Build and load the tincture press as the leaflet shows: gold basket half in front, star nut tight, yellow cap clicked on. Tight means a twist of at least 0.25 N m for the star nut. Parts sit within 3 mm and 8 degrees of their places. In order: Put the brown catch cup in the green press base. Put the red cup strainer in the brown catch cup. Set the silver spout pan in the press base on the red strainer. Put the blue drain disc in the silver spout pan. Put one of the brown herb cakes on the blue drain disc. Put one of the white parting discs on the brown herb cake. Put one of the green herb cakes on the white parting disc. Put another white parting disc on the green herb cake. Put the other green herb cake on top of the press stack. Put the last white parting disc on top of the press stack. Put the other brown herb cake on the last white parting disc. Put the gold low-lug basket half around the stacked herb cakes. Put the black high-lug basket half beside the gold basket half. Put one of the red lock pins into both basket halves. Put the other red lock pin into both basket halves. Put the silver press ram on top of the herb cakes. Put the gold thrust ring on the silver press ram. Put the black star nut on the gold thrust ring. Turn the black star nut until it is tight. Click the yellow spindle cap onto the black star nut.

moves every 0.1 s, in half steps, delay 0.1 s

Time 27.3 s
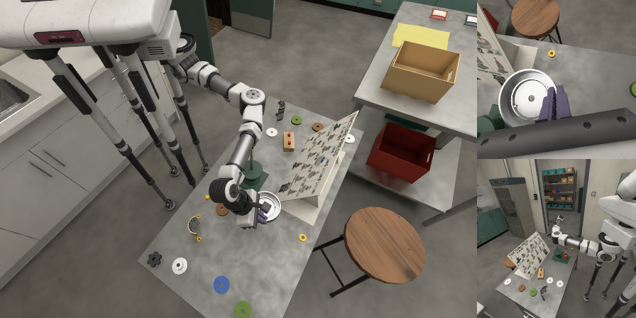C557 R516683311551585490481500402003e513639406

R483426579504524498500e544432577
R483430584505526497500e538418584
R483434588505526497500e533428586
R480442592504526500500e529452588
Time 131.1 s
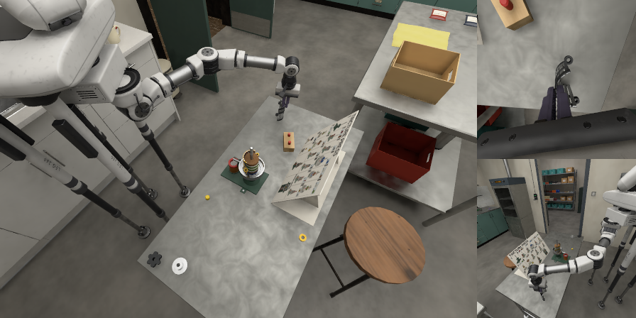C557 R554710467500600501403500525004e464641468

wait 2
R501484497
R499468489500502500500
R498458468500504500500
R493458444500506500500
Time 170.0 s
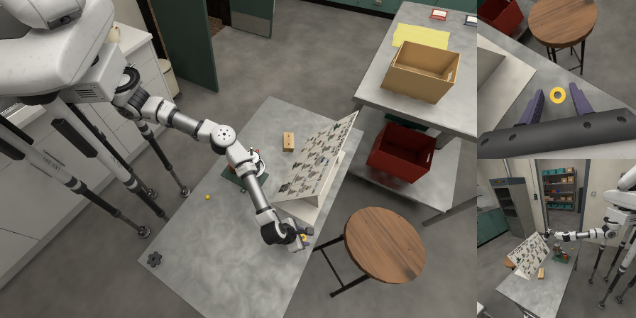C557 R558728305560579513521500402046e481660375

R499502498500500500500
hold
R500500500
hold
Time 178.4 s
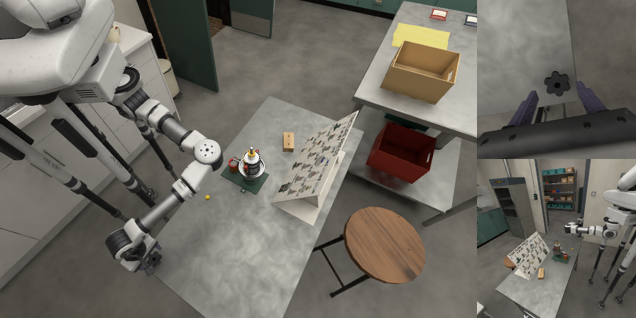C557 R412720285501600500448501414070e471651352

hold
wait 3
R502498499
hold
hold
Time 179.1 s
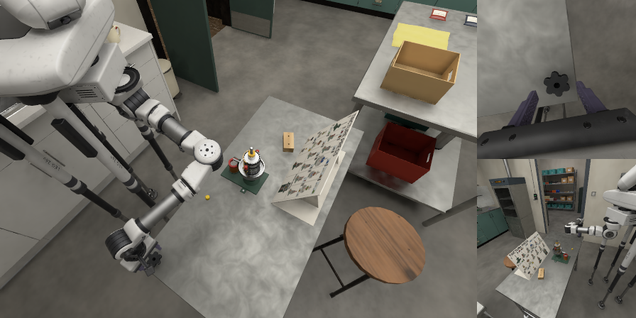C557 R412720285501600500448500415070e471651353

hold
R497514499
R497530499500504500500
R497536499
R500532500
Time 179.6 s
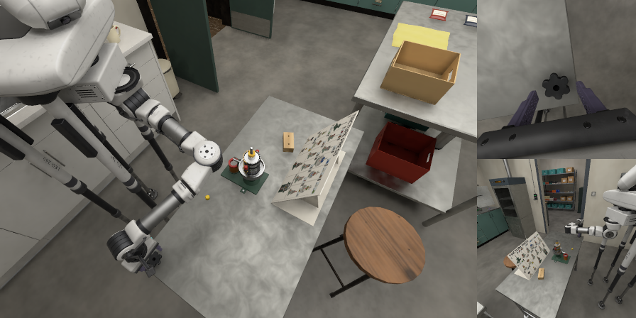C557 R412724284501600500447500415070e471654352

R500528500500502500500
R500524500
R500516500
hold
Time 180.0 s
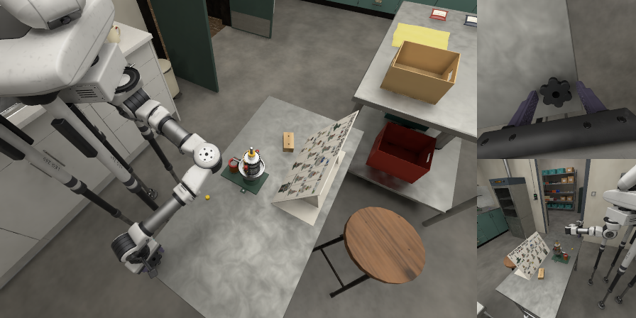C557 R412729284500600500446500416070e470656352

hold
R500498500498500501471
hold
hold
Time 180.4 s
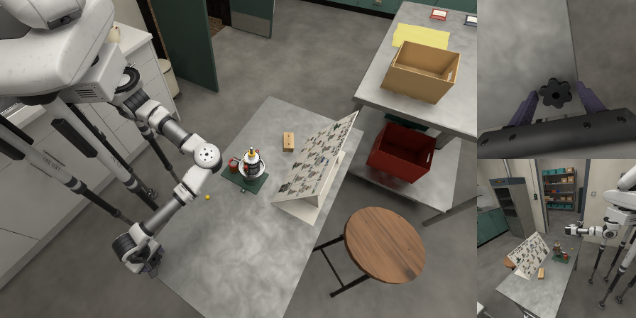C557 R412729284500600499446499416070e470656353

hold
hold
hold
hold
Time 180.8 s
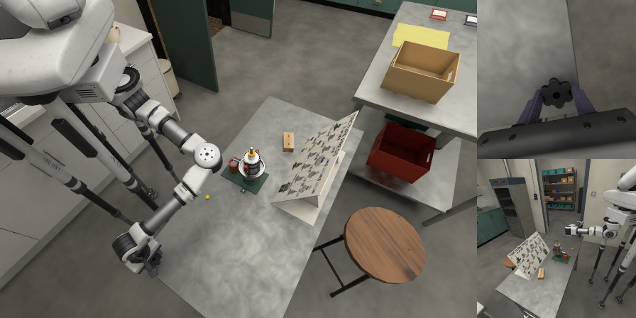C557 R412729284500600499446499416049e470656353

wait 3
R504484503502496499500
R508466507502492499500
R523452520500484500500
R537450535500474500500e536484547
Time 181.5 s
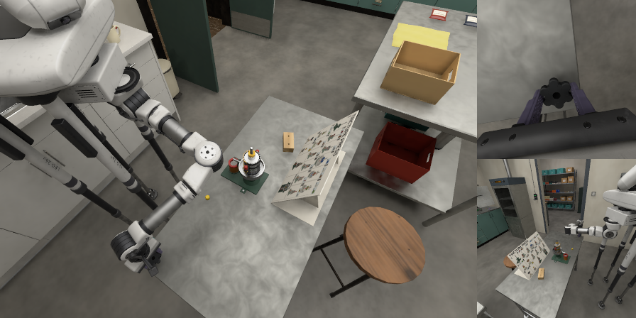C557 R414723286500600500451500413049e472653354

R554446547500466500500
R559446554501462502500
R562446554500462500500
R563450556502462499500
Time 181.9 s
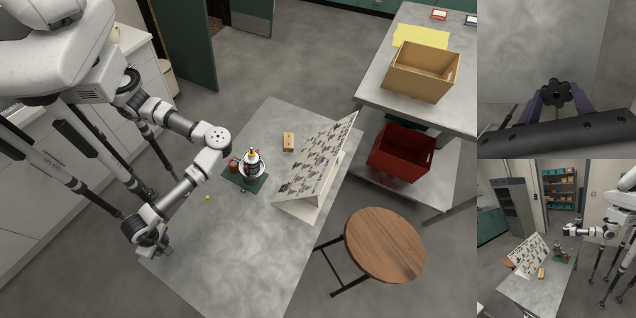C557 R425712296500600499475499403049e481649369

R565450557502462499500
R565450557503462501500
R564452558503462501500
R563454556500462500500
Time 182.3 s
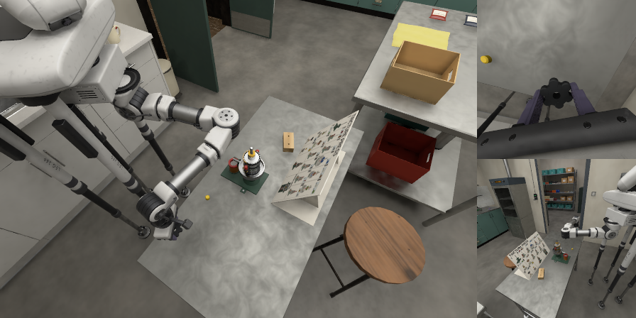C557 R439702308500600500502500400049e487644385

R565454557500462500500
R565452557502462499500e511482582
R565452557502460499500
R565454557502460499500
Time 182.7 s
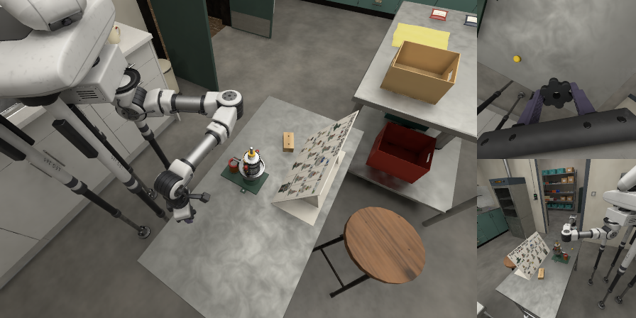C557 R452692320500600499530499405049e489640403

R566454559500462500500
R566456559500462500500
R566456559500462500500
R564456558500462500500e484462572
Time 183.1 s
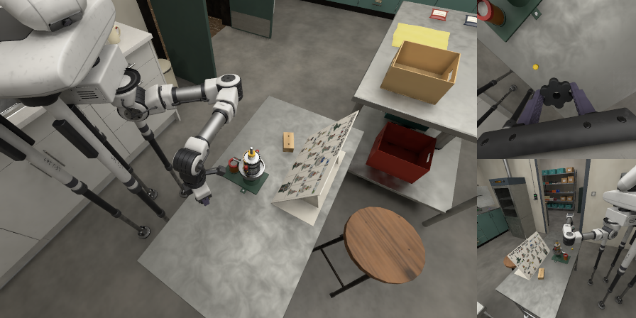C557 R466683332500600499555499417049e488635420

R565456557502462499500e479444572
R566456559502462499500
R566458559500462500500
R566458559500462500500e471460563
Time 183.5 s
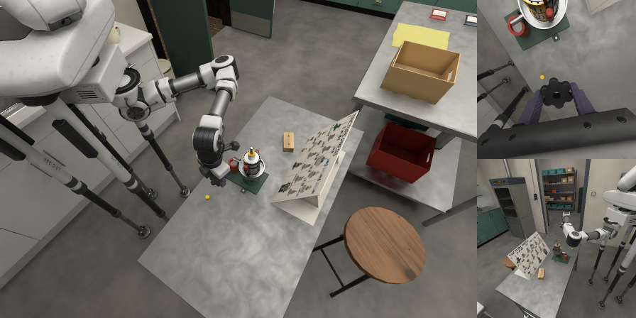C557 R480673345500600499576499435049e483626435

R567460561501460502500e465444557
R567460561500460500500
R565462560500462500500
R564466558500464500500
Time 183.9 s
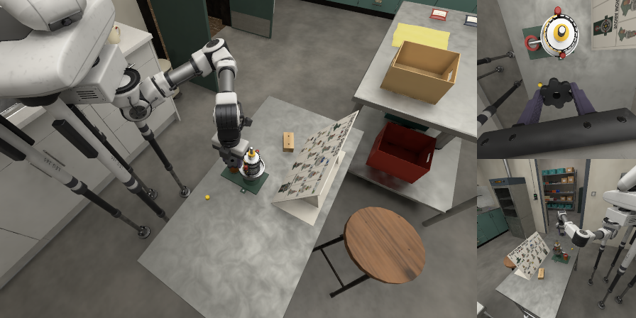C557 R494665357500600499591500459049e477618446

R555474549502470499500
R541484538502478499500
R522492523502488499500
hold
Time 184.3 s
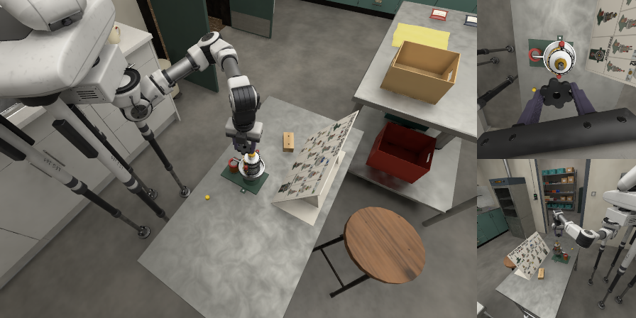C557 R503661366500600500597500474049e474616450

hold
hold
hold
R513502514
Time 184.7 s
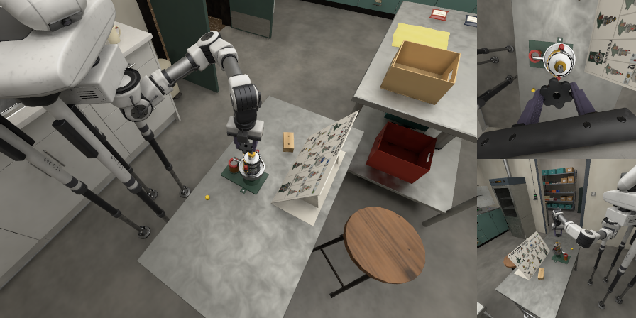C557 R503661366500600500597500475049e474616450

R526506527
R527514529
R519520520
R509522509
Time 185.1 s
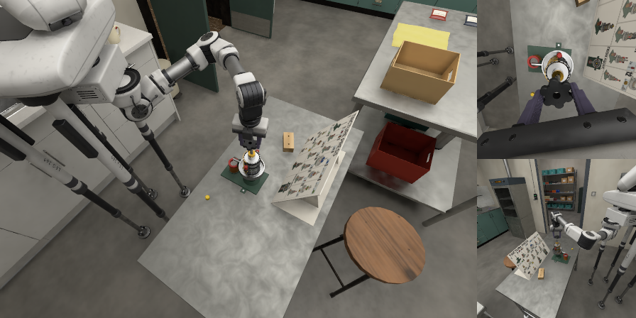C557 R507664371500600500597500475049e472618453

R504522503
R501524502
R500524500
R500524500
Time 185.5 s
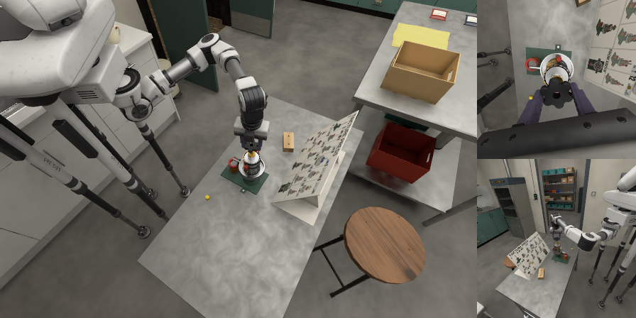C557 R508669371500600500597500475049e473620454

R500522500
R500514500
hold
hold
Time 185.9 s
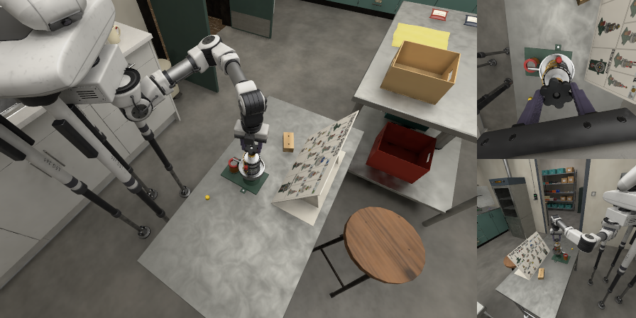C557 R508672371501600500597500474049e473621454

R500504500498516501500
R500506500498538501500e504520503
R500506500500570500500
R500506500500598500500
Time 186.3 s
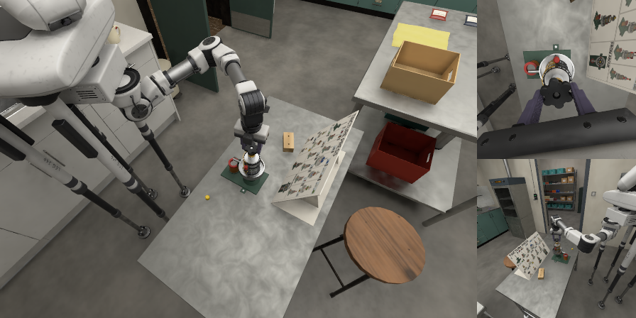C557 R508672371501600500587500451049e473623454

R500506500498614501500
R500506500500618500500
R500504500500618500500
R500504500500618500500e498496501
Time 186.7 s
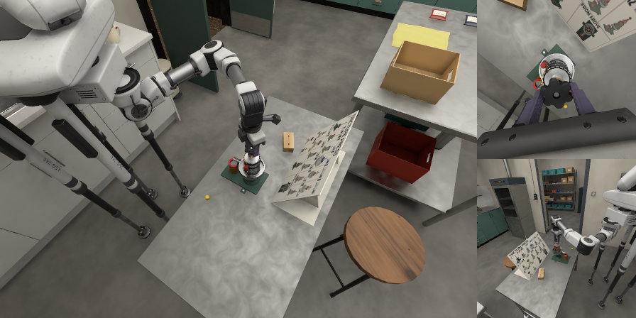C557 R508672371501600500524500403049e474627454

R500504500500618500500
R500504500500618500500
R500504500500620500500
R500504500500620500500e500500500
